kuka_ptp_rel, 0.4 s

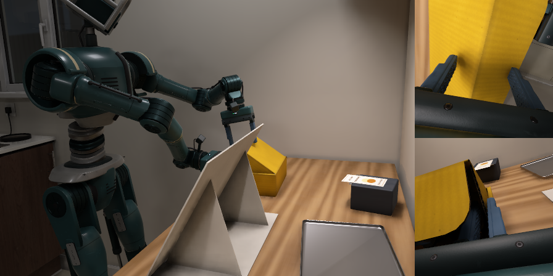R joints 71 -15 -130 76 -2 -99 132, 500 94 98, 100 -4 -6, -4 -100 -6, 12. L joints 57 42 -55 105 61 -99 -39, 488 201 156, 19 -1 -98, -98 0 -19, 77. Torso joints 489. Base. Camera 806 -1056 431, -33 92 -20, 94 33 -4

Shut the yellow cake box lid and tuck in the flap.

R: PTP_REL {A1 -1.64, A2 1.08, A3 2.47, A4 3.66, A5 -2.80, A6 -3.57, A7 -2.67}
R: GRIP(18.2)
L: PTP_REL {A1 0.06, A2 0.05, A3 0.05, A4 0.13, A5 0.08, A6 -0.10, A7 0.06}
